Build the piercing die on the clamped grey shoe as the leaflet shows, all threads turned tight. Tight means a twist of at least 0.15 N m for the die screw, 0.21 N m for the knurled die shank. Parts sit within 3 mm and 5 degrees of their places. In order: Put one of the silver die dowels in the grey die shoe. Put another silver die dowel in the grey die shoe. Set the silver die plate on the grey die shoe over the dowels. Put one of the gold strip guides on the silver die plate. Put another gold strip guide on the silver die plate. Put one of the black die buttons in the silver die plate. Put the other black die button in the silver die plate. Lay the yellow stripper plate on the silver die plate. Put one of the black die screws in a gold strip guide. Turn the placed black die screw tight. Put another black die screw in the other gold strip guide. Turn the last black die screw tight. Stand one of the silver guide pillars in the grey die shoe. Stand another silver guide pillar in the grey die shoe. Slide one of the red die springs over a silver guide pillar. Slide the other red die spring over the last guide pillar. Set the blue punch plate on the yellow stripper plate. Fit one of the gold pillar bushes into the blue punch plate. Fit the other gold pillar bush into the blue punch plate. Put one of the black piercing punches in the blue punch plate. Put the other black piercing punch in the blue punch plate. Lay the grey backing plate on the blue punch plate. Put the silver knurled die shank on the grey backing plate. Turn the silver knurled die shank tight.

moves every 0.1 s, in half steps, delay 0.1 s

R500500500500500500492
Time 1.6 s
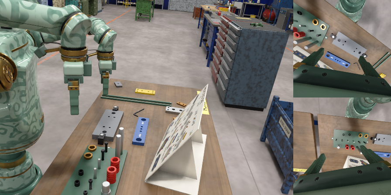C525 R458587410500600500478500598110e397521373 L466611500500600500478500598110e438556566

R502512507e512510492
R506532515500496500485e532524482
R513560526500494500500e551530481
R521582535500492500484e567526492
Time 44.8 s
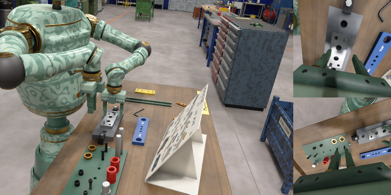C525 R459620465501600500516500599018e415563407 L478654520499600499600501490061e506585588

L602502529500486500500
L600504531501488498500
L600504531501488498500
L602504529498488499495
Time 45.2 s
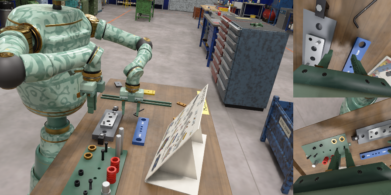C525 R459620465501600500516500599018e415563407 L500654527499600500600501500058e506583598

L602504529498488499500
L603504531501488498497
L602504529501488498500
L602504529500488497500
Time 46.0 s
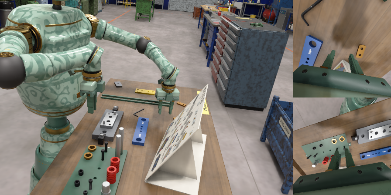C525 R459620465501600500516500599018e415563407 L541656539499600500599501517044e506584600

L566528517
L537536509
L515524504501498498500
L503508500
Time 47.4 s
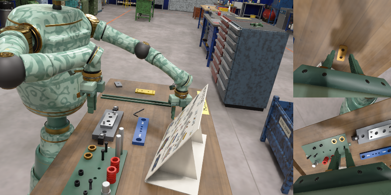C525 R459620465501600500516500599018e415563407 L557666543500600500597500523044e504589588

L500514500
hold
hold
L499498502500498500460
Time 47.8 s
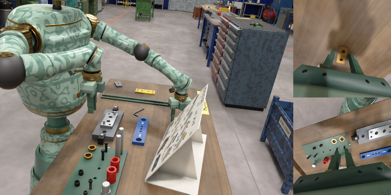C525 R459620465501600500516500599018e415563407 L557669543500600500597500523044e504590587

L499500502500498500460
L500500500500500500465
hold
hold
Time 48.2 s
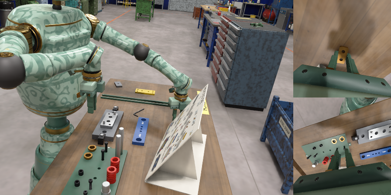C525 R459620465501600500516500599018e415563407 L557669543500600500597500523025e504590587

hold
L488480496
L473462489500498500500
L458462485499490502500
L446472481499480502500
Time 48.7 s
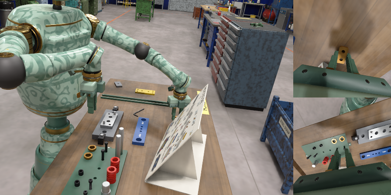C525 R460620465501600500516500599018e415563407 L553664541500600500597500525025e505588592

L434478473500470500500
L424480468502464501500
L412480466500462503500
L403480461499460502500e505480507
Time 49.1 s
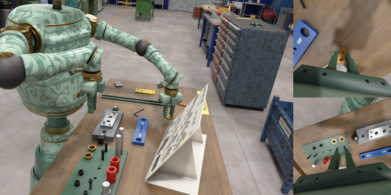C525 R459620465501600500516500599018e415563407 L539660535501600500589499546025e506585597

L401480460499460502500
L400480459500460503500
L400480459500462503500
L399480461500462503500
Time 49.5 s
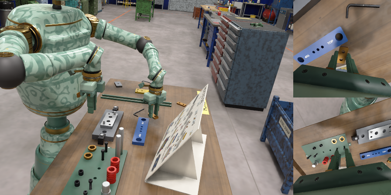C525 R459620465501600500516500599018e415563407 L518655526501600499572500570025e507582595

L400478459502460501500
L400478459502460501500
L400478459500462500500
L401480460499462502500
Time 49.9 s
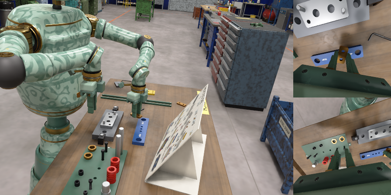C525 R459620465501600500516500599018e415563407 L497651517501600500548500587025e507578585

L407482462499462502500
L415484466499462502500
L427488470500464500500
L439496474500470500500
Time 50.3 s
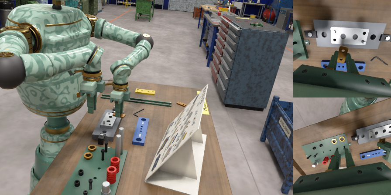C525 R459620465501600500516500599018e415563407 L478648509501600499522500597025e505574572

L452514483499484502500
L466528488499494502500
L482522494
L494506498500500500500
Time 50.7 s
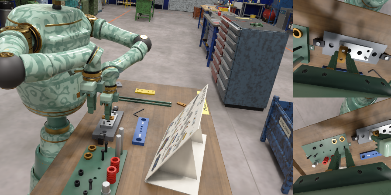C525 R459620465501600500516500599018e415563407 L469651506501600500512500599025e503577566

hold
hold
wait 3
L500500500
L500504500502500501500
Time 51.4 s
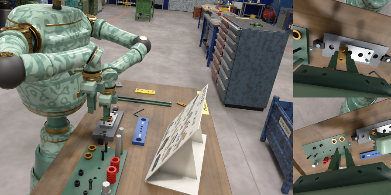C525 R459620465501600500516500599018e415563407 L469651506501600500512500599025e503577566

L500506500
L500508500
L500508500
L500510500
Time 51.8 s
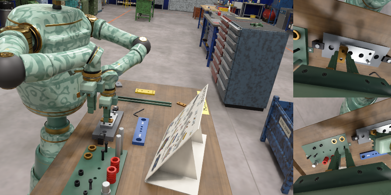C525 R459620465501600500516500599018e415563407 L469653506500600500512500599025e503578566

L500510500
L500510500
L499510502
L499510502
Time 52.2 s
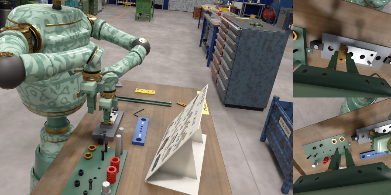C525 R459620465501600500516500599018e415563407 L469656505500600500512500599025e502580566

L500510500e497514500
L500510500e497514500
L500510500e497510500
L500498500
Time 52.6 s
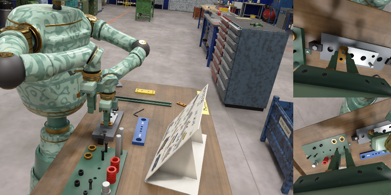C525 R459620465501600500516500599018e415563407 L469657505500600500512500599025e502581566

hold
hold
L499500502
hold
hold
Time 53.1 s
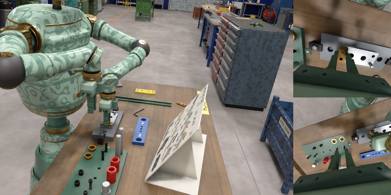C525 R459620465501600500516500599018e415563407 L469657506500600500512500599025e502581566

L500500500500500500510
hold
hold
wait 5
L502478504
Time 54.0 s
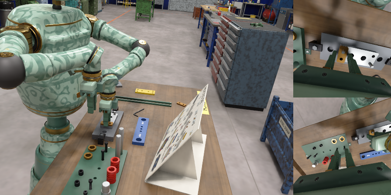C525 R459620465501600500516500599018e415563407 L469657505500600500512500599035e502581566

L510460510
L535464533501506498500
L562480557501512498500
L578492572500514500500
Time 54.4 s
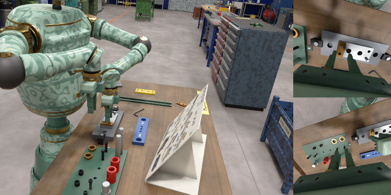C525 R459620465501600500516500599018e415563407 L474651510501600501515499599035e506576575

L583500576500512500503
L583504576500512500500
L583506573500514500500
L583506573500514500500
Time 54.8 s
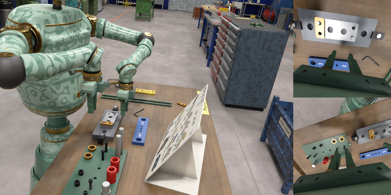C525 R459620465501600500516500599018e415563407 L492651526500600500524500597038e508575596

L583506576501512498500
L583506576501512498500
L581506575501514498503
L583504573501514498500
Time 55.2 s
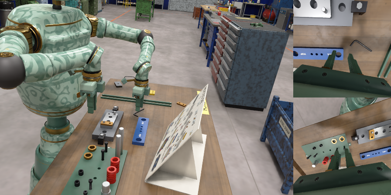C525 R459620465501600500516500599018e415563407 L510653542500600500534500594038e506575613

L583504573500512500500
L581506575500512500500
L583506576501512498500
L584504574501514498500
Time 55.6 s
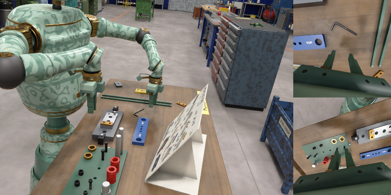C525 R459620465501600500516500599018e415563407 L527654558500600500543500590041e502575623

L584504574500514500500
L581506575500514500500
L581506575500512497503
L584504574500512497500
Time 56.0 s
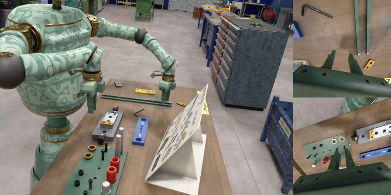C525 R459620465501600500516500599018e415563407 L545655574499600500552501586041e500577626

L583506573501514498500
L582510570501514498500
L577516566501514498500
L556528549500510497500
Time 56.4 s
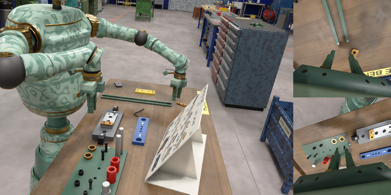C525 R459620465501600500516500599018e415563407 L563657591499600500560501580044e502580620

L532536528
L513526510
hold
hold
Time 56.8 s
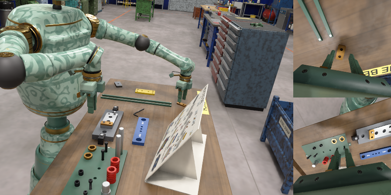C525 R459620465501600500516500599018e415563407 L569663596500600499562501578044e503584615

hold
hold
hold
L500500500
hold
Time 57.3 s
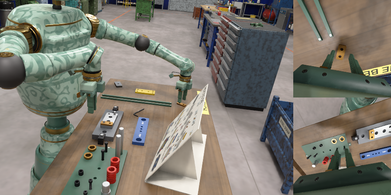C525 R459620465501600500516500599018e415563407 L569663596501600500562500578044e503584615

hold
hold
L499510494502500501500
L499520492
L499524492
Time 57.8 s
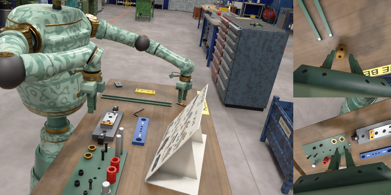C525 R459620465501600500516500599018e415563407 L569665595500600500562500578044e503585612

L500522497
L500514500
hold
L500500500
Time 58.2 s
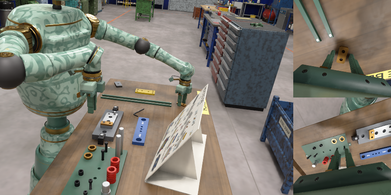C525 R459620465501600500516500599018e415563407 L569669595500600500562500578044e503587610

L498500499500500500460
L498500499500500500460
L500500500500500500474
hold
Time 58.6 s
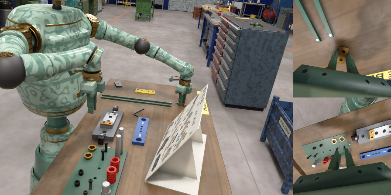C525 R459620465501600500516500599018e415563407 L569669595500600500562500578025e503587609

hold
hold
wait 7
L492482494
L478466485
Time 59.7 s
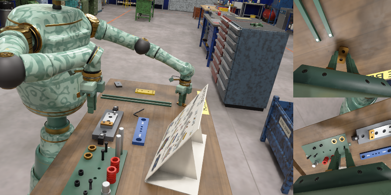C525 R459620465501600500516500599018e415563407 L569668594500600500562500578025e503587609

L454462471500494500500
L428468456499486502500e485466567
L414474447499484502500
L409478444500486503500
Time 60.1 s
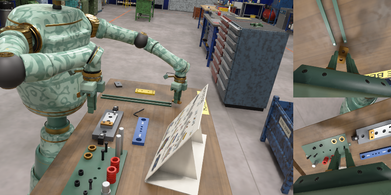C525 R459620465501600500516500599018e415563407 L556661585501600500556499583025e500580625

L409482444500486503500
L409482444499484502500
L409484444499484502500
L408484442500486503500
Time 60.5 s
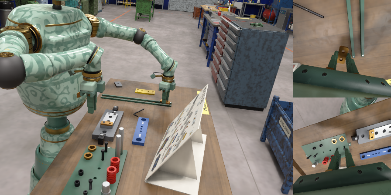C525 R459620465501600500516500599018e415563407 L537657573501600500546499589025e499577630

L409482441500486503500
L409482441499486502500
L411484442499486502500
L411484442499486502500
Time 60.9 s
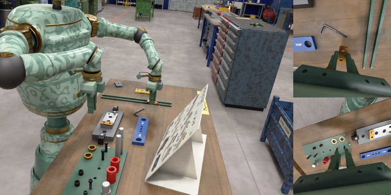C525 R459620465501600500516500599018e415563407 L518654561500600500537500593025e500576627

L411482442502484501500
L411482442502484501500
L411484442500486500500
L411482442499486502500
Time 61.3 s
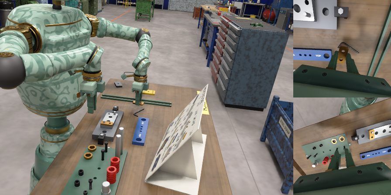C525 R459620465501600500516500599018e415563407 L499650548501600501526499596025e504576617

L409482444499486502500
L411484445499486502500
L414488445500484500500
L419496448500484500500
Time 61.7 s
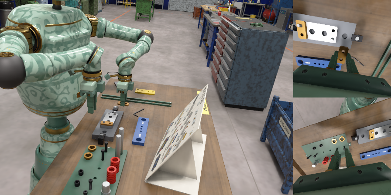C525 R459620465501600500516500599018e416563407 L481647536500600500516500599025e508575600

L441514461
L466528478
L485520493
L496506499499498502500
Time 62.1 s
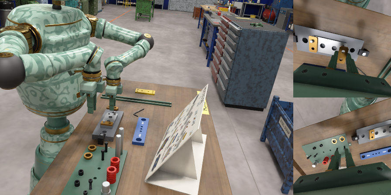C525 R459620465501600500516500599018e415563407 L472651530501600500512500599025e508578590

hold
hold
hold
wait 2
L500502500
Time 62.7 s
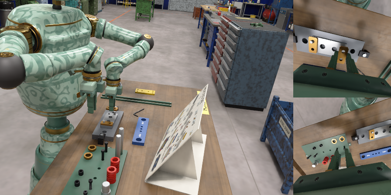C525 R459620465501600500516500599018e415563407 L472651530500600500511500599025e508578591

L500506500500502500500
L500510500501502498500
L500510500
L500510500
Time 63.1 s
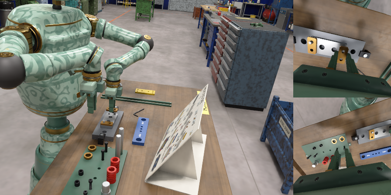C525 R459620465501600500516500599018e415563407 L472653530500600501512499599025e507580590

L499510502
L499510502
L500510500
L500510500
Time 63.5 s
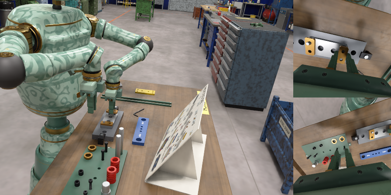C525 R459620465501600500516500599018e415563407 L472656530500600501512499599025e507581590

L500510500
L500508500
L500508500
L500510500
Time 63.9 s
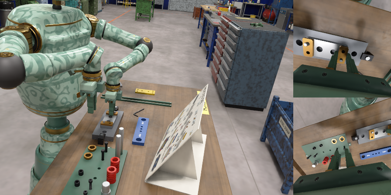C525 R459620465501600500516500599018e415563407 L472658530500600501512499599025e506583590

L500512500
L500498500
hold
hold
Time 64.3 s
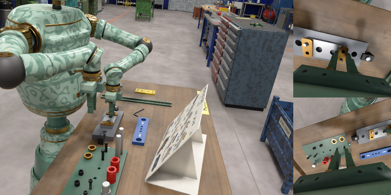C525 R459620465501600500516500599018e415563407 L472658530500600501512499599025e506583590

hold
hold
hold
L500500500500500500510
hold
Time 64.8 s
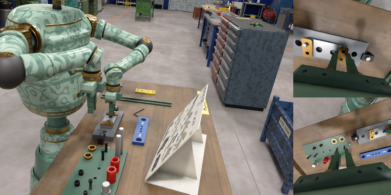C525 R459620465501600500516500599018e415563407 L472658530500600501512499599027e506583590

hold
hold
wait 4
R498512486500488500503 L499482502
R496526469500474500505 L505462507
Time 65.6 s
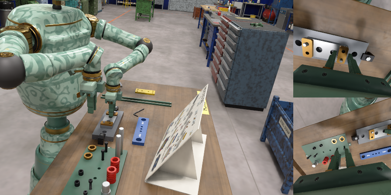C525 R459621464501600500512500599021e414564406 L472657530500600501512499599035e507582590

R493538451500460500500 L529452518
R492548440499450502500 L552452534
R492554435499444502500 L568458546
R494554434500444500505 L576464550
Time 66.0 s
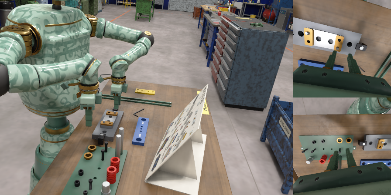C525 R458631452501600500478500598023e404570404 L482647537500600500512500599035e508574601

R493554431500444500500 L580468551500500500500
R492552433500444500503 L580470551
R492550440499442502500 L581470552500500500500
R494546447499444502500 L580470553
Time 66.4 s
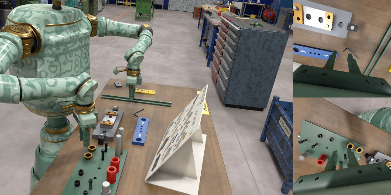C525 R457642438500600501440500580031e395574403 L499640548500600500512500599035e505568618

R494546452500450500500 L581470552
R496546456498460499500 L580470551
R498548468498478499500 L578470549
R498548480 L576470550500500500500
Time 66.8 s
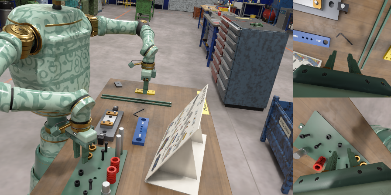C525 R456653429500600500420500560031e392577403 L516634558500600500512500599035e501565628

R497530490 L562476541
L543482529
L523490516
R499500502
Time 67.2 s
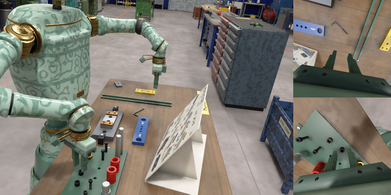C525 R456657428500600500420500560031e392578404 L526630565500600500512500599035e499563631

hold
hold
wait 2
R500498500500498500500
hold
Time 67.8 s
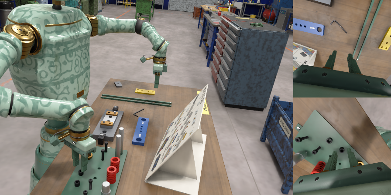C525 R456657428500600500420500559031e392578404 L526630565500600500512500599035e499563631

hold
hold
R502510501
R505520504
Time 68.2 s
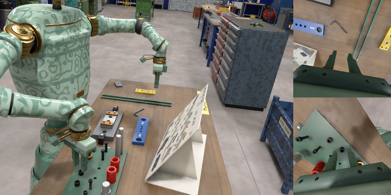C525 R456657428500600500419500559031e392578404 L526630565500600500512500599035e499563631

R503524502500498500500
R502522501
R499514502
hold
